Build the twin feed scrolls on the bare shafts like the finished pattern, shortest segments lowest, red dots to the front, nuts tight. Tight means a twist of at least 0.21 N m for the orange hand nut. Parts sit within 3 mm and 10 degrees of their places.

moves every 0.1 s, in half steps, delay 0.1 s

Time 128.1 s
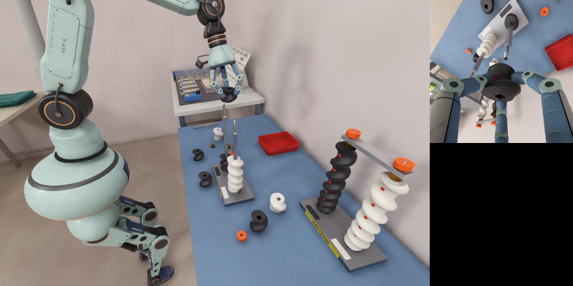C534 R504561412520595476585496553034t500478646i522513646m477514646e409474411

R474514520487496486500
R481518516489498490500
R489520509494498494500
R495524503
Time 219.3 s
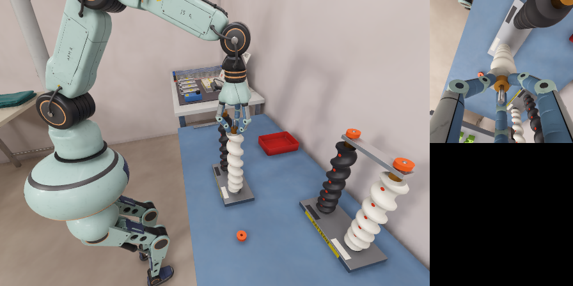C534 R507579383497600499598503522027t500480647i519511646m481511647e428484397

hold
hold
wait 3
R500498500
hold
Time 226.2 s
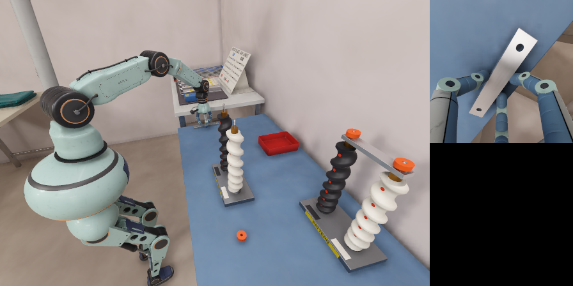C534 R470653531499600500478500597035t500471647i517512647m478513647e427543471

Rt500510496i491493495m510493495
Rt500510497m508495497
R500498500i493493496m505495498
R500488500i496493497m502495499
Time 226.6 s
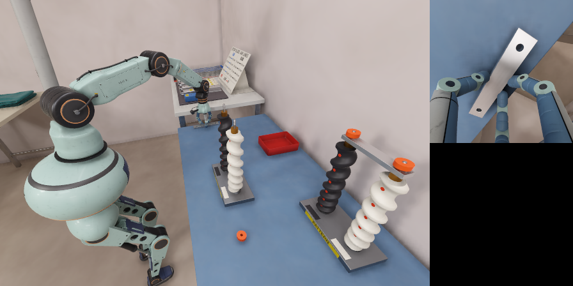C534 R470653531499600500478500597028t500472647i513511645m484512645e427543471

R500474500t500509497i498492498m501495499
R501452497500504500500
R502430492500510500500
R506412483500518500500
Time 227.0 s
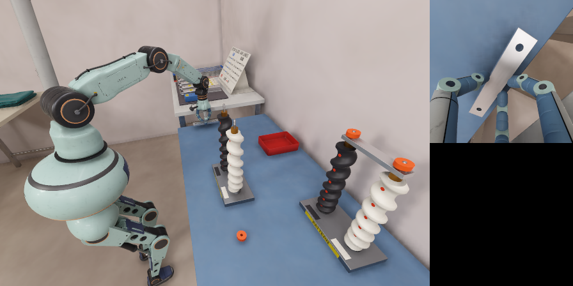C534 R471644530500600500481500598028t500472647i514511646m484511645e426535470

R511402471500524500500i499492498m500494499
R514400457500528500500
R517400446498530501500
R521404437498532501500
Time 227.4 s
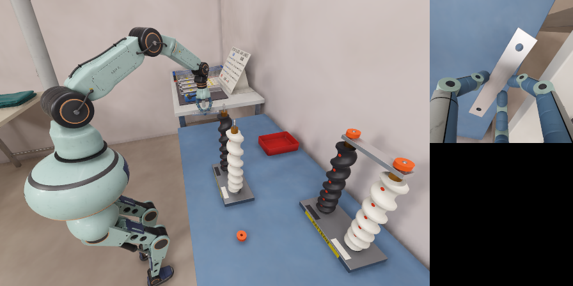C534 R473623522500600501501499600028t500471647i514510646m484511645e425517462

R524408430498532501500
R526414425498530501500i500492498m499495499
R527416419498532501500
R528422417498532501500
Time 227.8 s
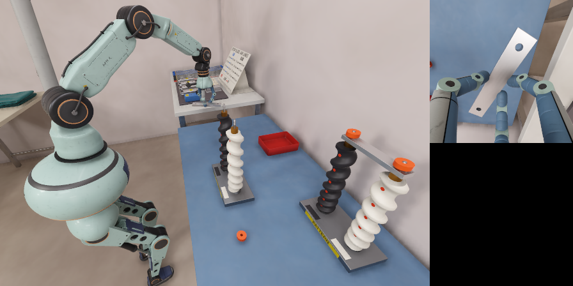C534 R479603506500600501525499597028t500471647i514510645m484511645e424501449

R527424415498530501500
R528428414498530501500
R530432413498530501500
R531434410498532501500
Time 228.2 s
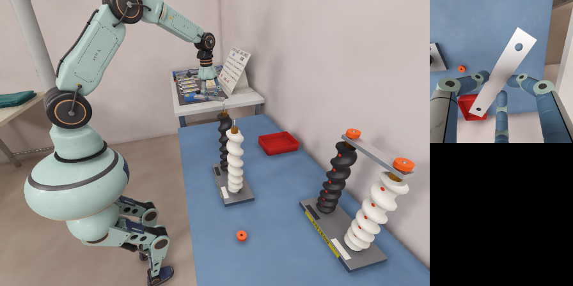C534 R485588487499600501546500589028t500471647i514510645m484510645e422490437

R530436408498532501500
R531438406498530501500
R532440405498530501500
R532442405498530501500
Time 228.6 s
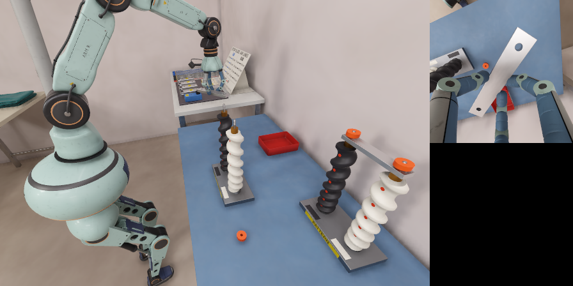C534 R492574466499600501565500576028t500471647i514510645m484510645e419483426

R532446405498532501500
R533450402498532501500
R535452401498530501500
R535458398497530499500
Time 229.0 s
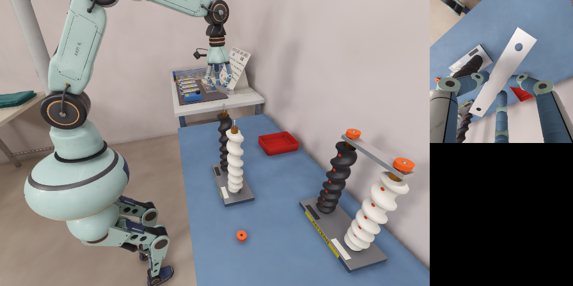C534 R499563445498600501581501558028t500471647i514510645m484510645e419480417

R534462396496530500500
R534470396498532501500
R536482395498532501500
R532502405497530499500
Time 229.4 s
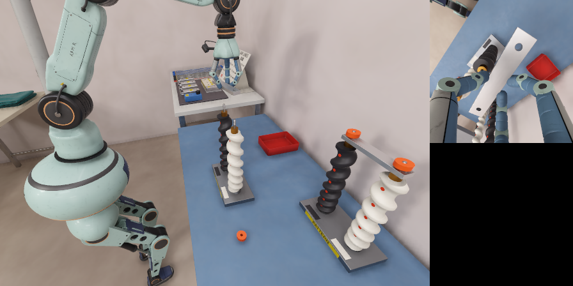C534 R506556421498600501593502537028t500471647i514510645m484510645e421480410

R527520419497526499500
R520530442498520501500
R513530462498516501500
R506520483
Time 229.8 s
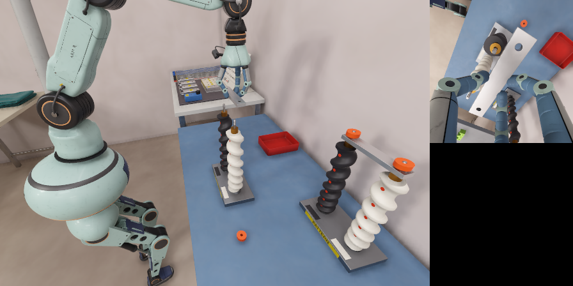C534 R511562408497600500598503522028t500471647i514510645m484510645e426483406

R500506496499502498500
hold
hold
R495502491498500501500
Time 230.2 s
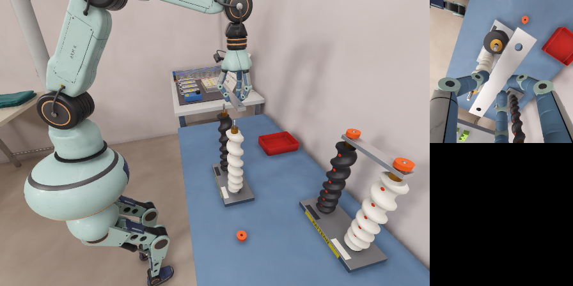C534 R511563407498600500598502521028t500471647i514510645m484510645e426483405

R486508480498500504500
R478512471499500505500
R477514469499502505500
R485514479498502504500
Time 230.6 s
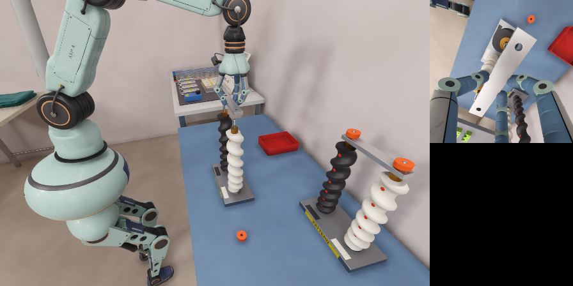C534 R507565402495600499598505520028t500471647i514510645m484510645e425482404

R494512490
R498506497
hold
hold
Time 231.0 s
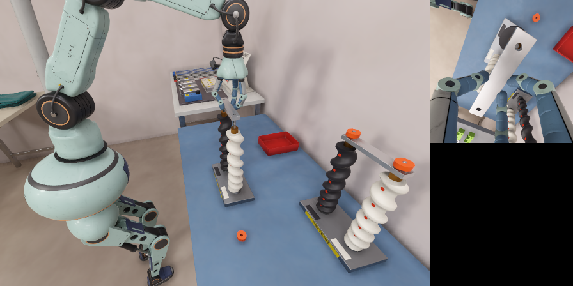C534 R506567400494600498598506520028t500471647i514510645m484510645e425482404

R500500500
R500502500
R499506498500498500500
R499508498
R500508500
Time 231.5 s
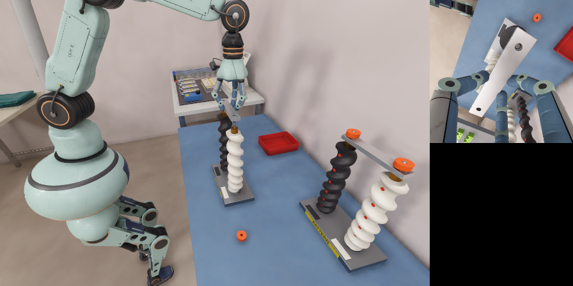C534 R506568400494600498598506521028t500471647i514510645m484510645e425482404

R500508500
R500510500
R500510500
hold
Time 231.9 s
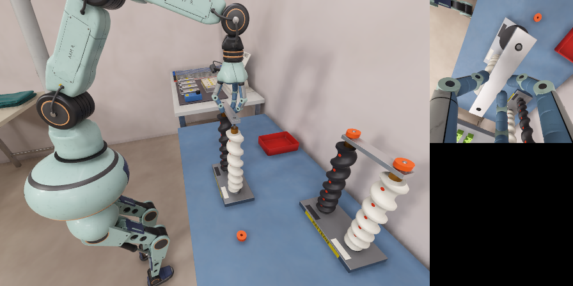C534 R506571400494600498598506520028t500471647i514510645m484510645e425482404

hold
R498500501
hold
hold
R500506500
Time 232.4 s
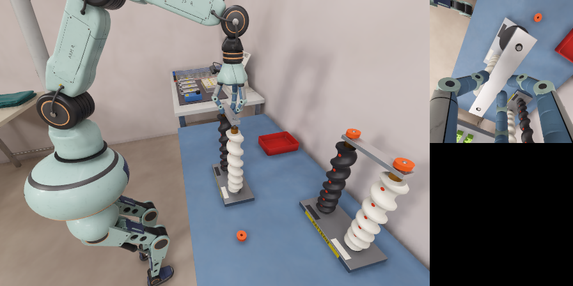C534 R506571400494600498598506520028t500471647i514510645m484510645e425482404

R500512500
R501512502
R501506502
R500502500
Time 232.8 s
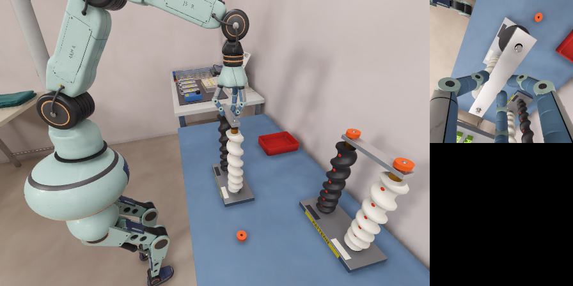C534 R506573400494600498598506520028t500471647i514510645m484510645e426483404

R499502498
hold
R500504500
hold
R501504502
R500508500
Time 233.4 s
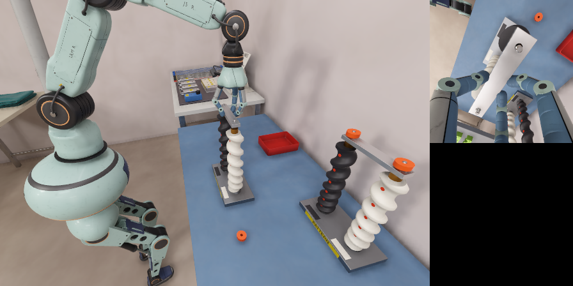C534 R506573400494600498598506520028t500471647i514510645m484510644e426483404

R500512500
R500514500
R500514500
hold
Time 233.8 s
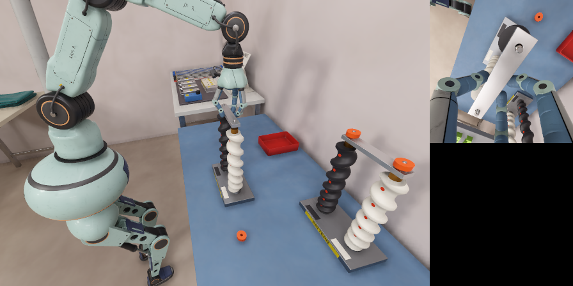C534 R506575400494600498598506520028t500471647i513509645m484510644e427483404

R500508500
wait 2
R500504500498502501500
R500502500
R500500500499500503500
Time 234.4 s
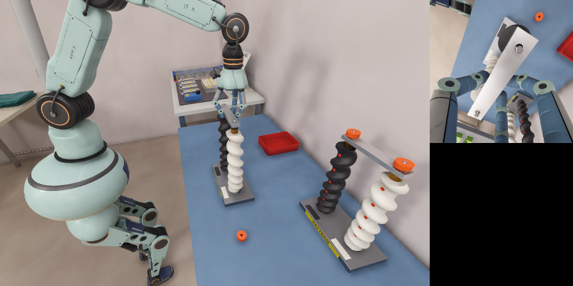C534 R506575400494600497598506520028t500471647i513509645m484510644e427483404

R500498500
R501500502
R501502502
hold
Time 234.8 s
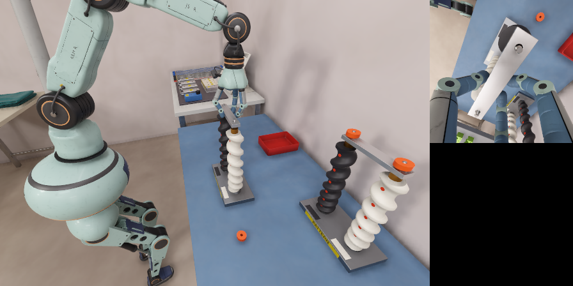C534 R506575400493600497598508520028t500471647i514509645m483510645e427484404

hold
R500502500
hold
R499504498
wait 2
R502504499
hold
R502506499
R503506501
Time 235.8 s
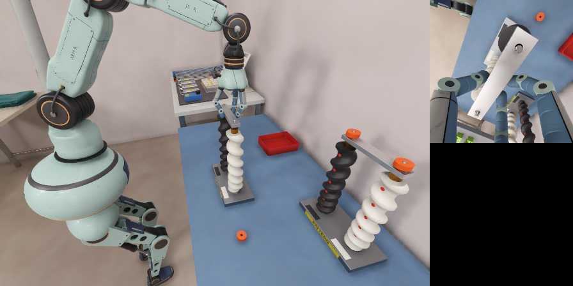C534 R506575400493600497598508520028t500470647i514509645m484510644e428484404

R501506502t500511496i500494500m499495500
R500508500
R500512500
R500514500
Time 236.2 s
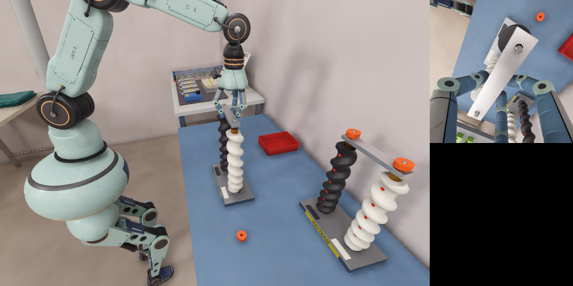C534 R506576400493600497598508520028t500470647i514509646m483510645e428484404

R500514500
Rt500509498i494496497m506497498
R501500502500500500500t500508498m506499498
hold
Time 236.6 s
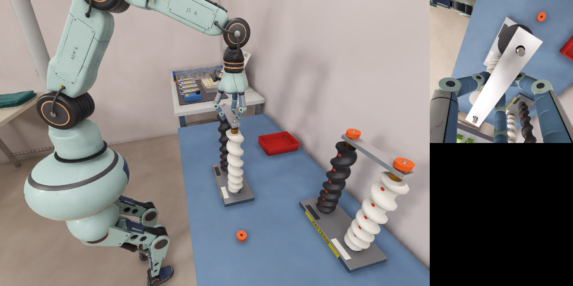C534 R506578400492600497598508520022t500474646i512507645m485508644e428484404

R503498501
Ri498498498
Rt500504498i502501499m498501500
Rt500499500i510505502m491504502
Rt500496500i516508503m487507503
Rt500496500i515508502m488506502
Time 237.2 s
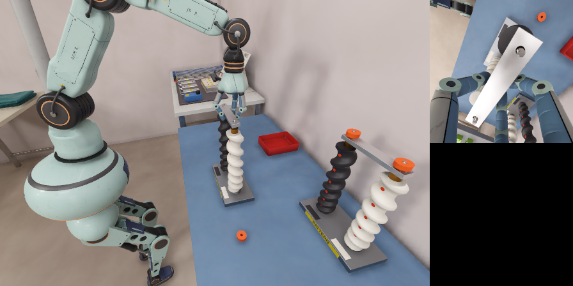C534 R506578400492600497598508520028t500472646i515509645m483510645e428484404

Rt500496500i510505501
Rt500498500i504502500
hold
Rt500501500
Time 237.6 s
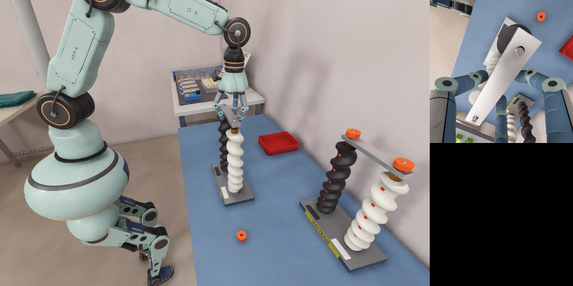C534 R506577400493600497598508520046t500469646i527515646m473515646e428484404

hold
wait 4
R500490500
R500482500
R500474500
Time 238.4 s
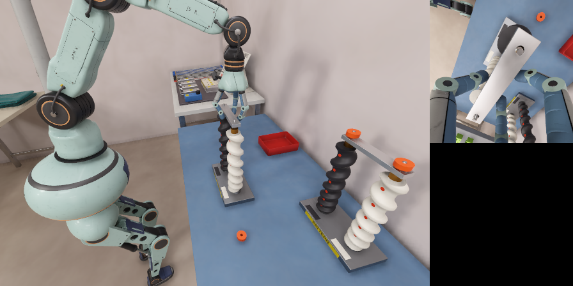C534 R506575400493600497598508520046t500469647i527515646m473515646e428484404

R500472500
R496474500
R489480502501500497500
R478488506501498495500
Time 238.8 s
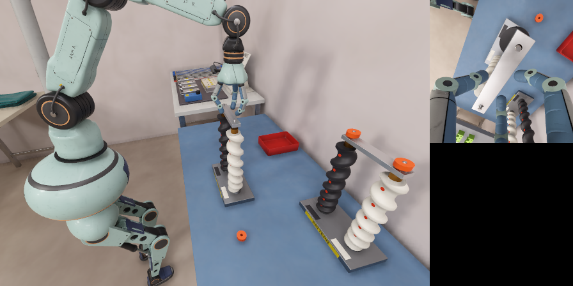C534 R505570401494600498598507520046t500469647i527515646m473515646e425482404

R470496508502498492500
R470500508505500493500
R476500507503500494500
R486500504
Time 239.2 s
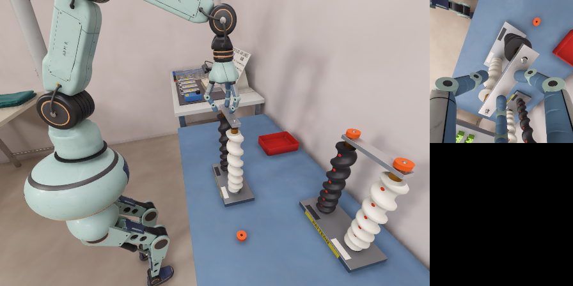C534 R499569402499600500598501521046t500469647i527515646m473515646e417477404

hold
hold
hold
hold
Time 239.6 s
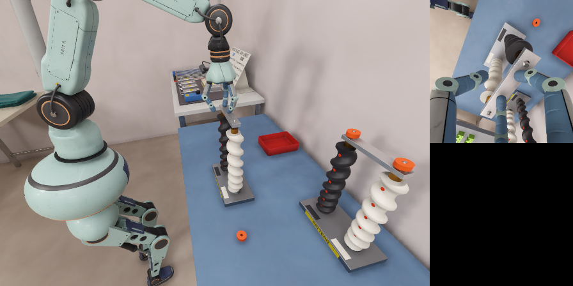C534 R499569402499600499598501521046t500469647i527515646m473515646e416476405

R500502500
R500504500
R500506500
R500510500
R500512500
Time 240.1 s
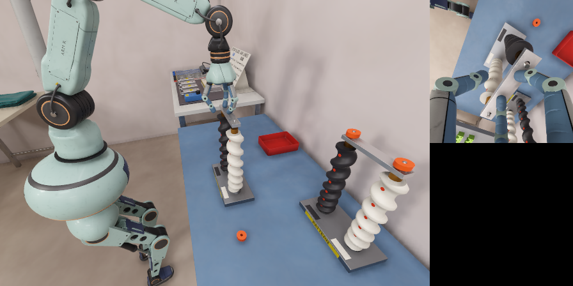C534 R499570403500600500598501521046t500469647i527515646m473515646e417477405

R500514500
R500510500
R500510500
R500508500
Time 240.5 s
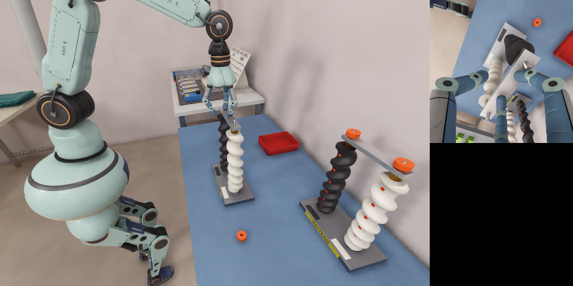C534 R499573402499600500598501520046t500469647i526516646m473515646e418477405

R500506500i501500501
hold
Ri502500501m500500501
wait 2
R498500501i502501502m500501501
R498494501i503501502
R500490500
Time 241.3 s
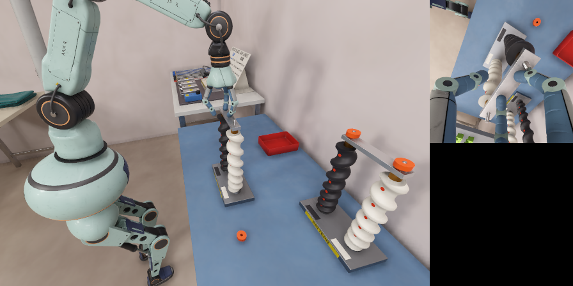C534 R499573402500600500598500520046t500469647i526516647m473516647e417477405

R500488500
R500492500i500500499m500500499
R500496500i499499499
hold
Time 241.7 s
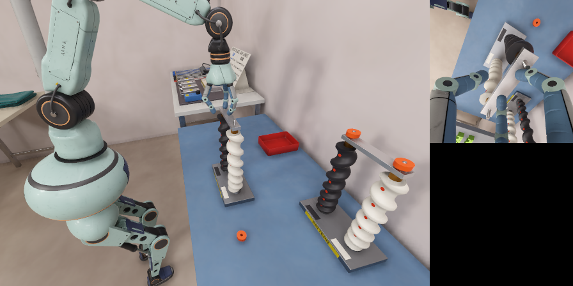C534 R499571402499600499598501521047t500469647i528516647m473516647e417477405

hold
R503486501500498500500
R509470504t500499500i500501499m499500500
R522454515500494500500
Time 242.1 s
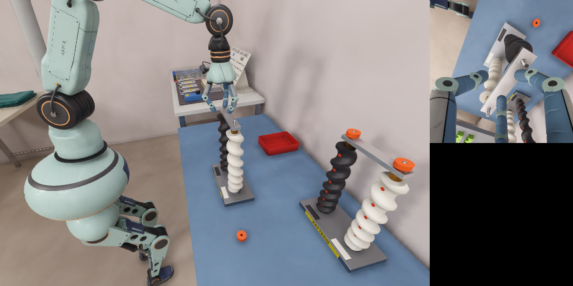C534 R500567403500600499598501521047t500469647i528515647m473516646e417476405

R538452526500490500500i500501500
R555472547500484500500
R562498563500480500500
R560534574500478500500
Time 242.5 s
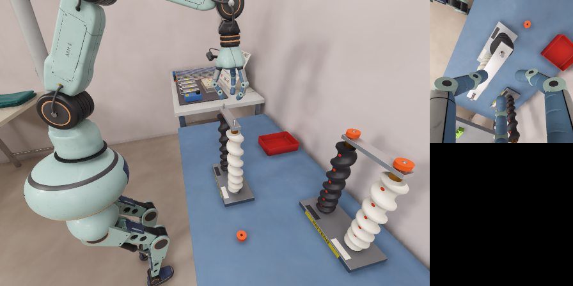C534 R510561412499600499595501532048t500468647i528516647m472516646e425482407

R548564574502478499500
R535586572502478499500
R526596568502478499500
R516602563502478499500
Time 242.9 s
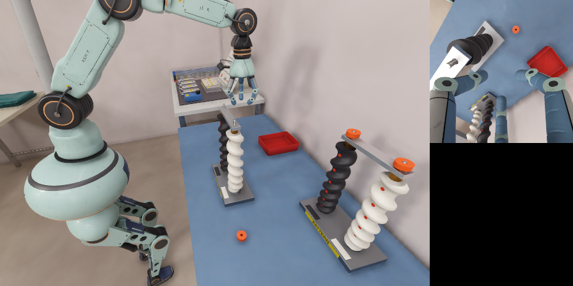C534 R519578428499600499588501547048t500468647i528516647m472516646e436492414

R508606558502478499500
R504610554502478499500
R500612548502478499500
R493614543502478499500
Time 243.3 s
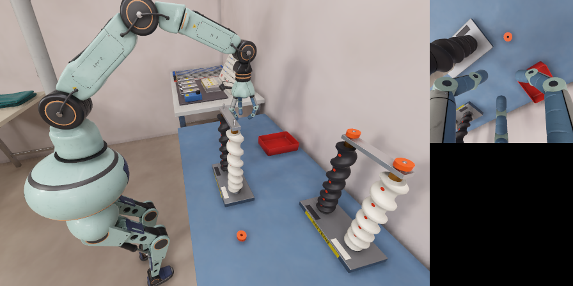C534 R520602440499600500579501561048t500468647i528516647m472516646e443503421

R487614538502478499500
R481614532501478497500
R476612526499478498500
R469610518500478500500
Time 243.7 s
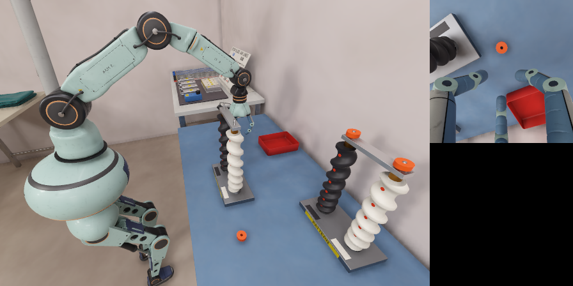C534 R516627447499600499568501574048t500468647i528516647m472516646e448513426

R464600510502480499500
R467580503502484499500
R474556499502490499500
R485530497
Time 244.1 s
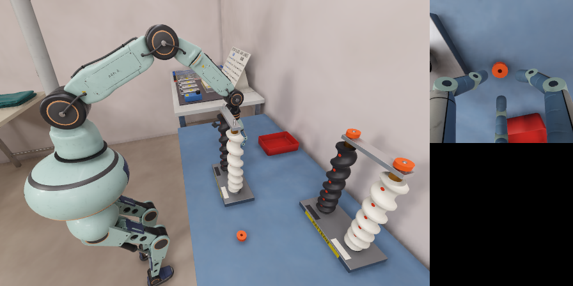C534 R509645448499600500559500581048t500468647i528516647m472516646e450520429

R496508498500498500500
hold
hold
R500504500500508500500
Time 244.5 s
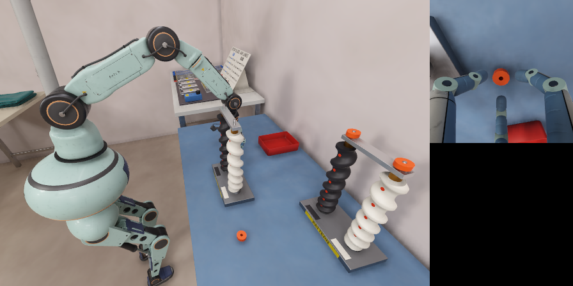C534 R509646448499600500558500582048t500468647i528516647m472516646e450520429

R500512500500514500500
R499520498500516500500
R501524497500516500500t500505500i496497500m504498500
R502522499500510500500
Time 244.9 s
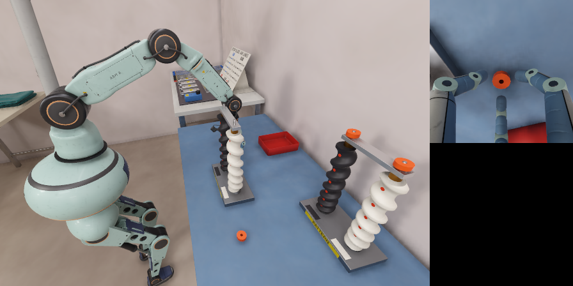C534 R509650447499600500567501575047t500469647i527516647m473516646e452523429

R500518500t500505500i496497500
R500512500t500505500i495497500m504498500
Rt500505500i495497500m504498500
R500500500t500505500i495497500m504498500
